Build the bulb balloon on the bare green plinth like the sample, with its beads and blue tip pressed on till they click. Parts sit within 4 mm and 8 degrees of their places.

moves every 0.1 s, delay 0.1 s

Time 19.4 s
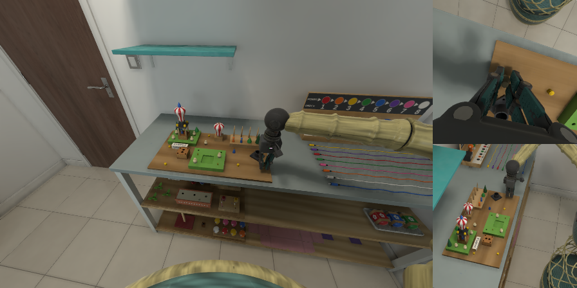C539 R555627367500600500401500515016e657560306

R451485502
R450490502
R449493503e464492532
R449494503e462494531
R449496502e461493529
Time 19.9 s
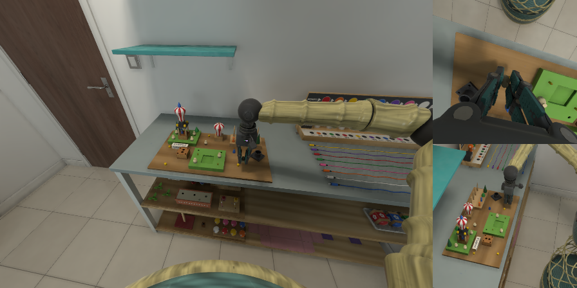C539 R529620368501600499401501515016e639552324

R452499502e462495526
R457503502
R469507501
R480510501500500501500
R491508500
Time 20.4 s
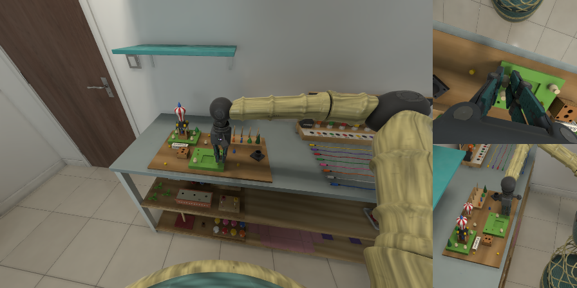C539 R505620369501600499401501515016e619549337

R498505500
hold
hold
hold
R500501500
R501503499
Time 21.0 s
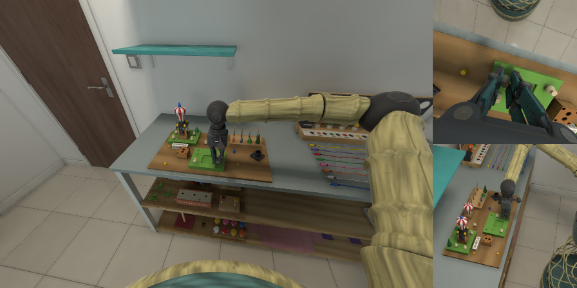C539 R502623370500600499401500515016e617551339

R501504499
R500504500
R500504500
R500505500
R500505500
